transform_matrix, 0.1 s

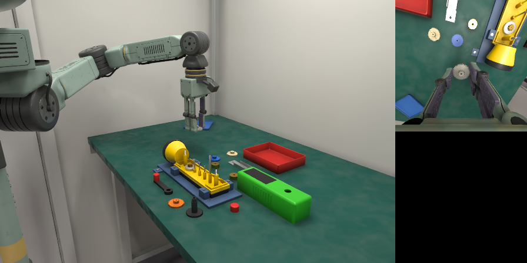R 652 -162 109, 1 0 -100, -100 8 -1, 34. Base. Camera -29 -739 376, 73 61 -31, 64 -77 -2
matrix: -0.085 -0.996 0.005 0.652 -0.996 0.085 0.000 -0.162 -0.001 -0.005 -1.000 0.109; gripper: 0.034
base: 0.000 0.000 0.000

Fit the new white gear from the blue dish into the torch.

matrix: -0.188 -0.982 0.001 0.609 -0.982 0.188 -0.008 -0.196 0.008 -0.003 -1.000 0.114; gripper: 0.025
